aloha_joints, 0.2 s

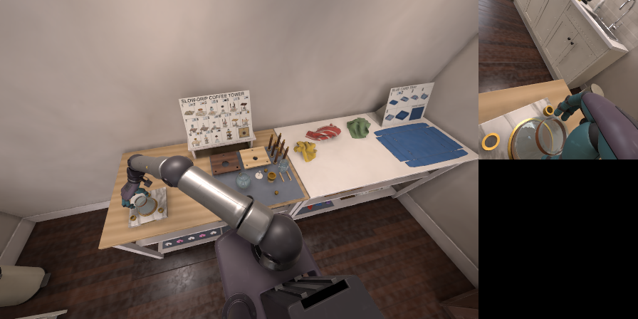R joints -40 83 2 35 -141 -61 80, 491 519 124, 1 -1 -100, -51 86 -1, 62, tips 15 8 124, 24 85 125, 6 85 125, -10 41 66, -21 39 60. Torso joints 822. Base. Camera 13 133 919, 57 -19 -80, -32 -95 0
[-0.698, 1.449, 0.037, 0.615, -2.454, -1.066, 1.398, 0.65, 0.015, 0.008, 0.124, 0.024, 0.085, 0.125, 0.006, 0.085, 0.125, -0.010, 0.041, 0.066, -0.021, 0.039, 0.060, 0.822, 0.000, 0.000, 0.000]

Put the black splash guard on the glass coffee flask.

[-0.682, 1.339, 0.038, 0.770, -2.436, -1.029, 1.369, 0.71, 0.015, 0.004, 0.124, 0.024, 0.089, 0.125, 0.006, 0.089, 0.125, -0.010, 0.040, 0.066, -0.021, 0.039, 0.060, 0.822, 0.000, 0.000, 0.000]
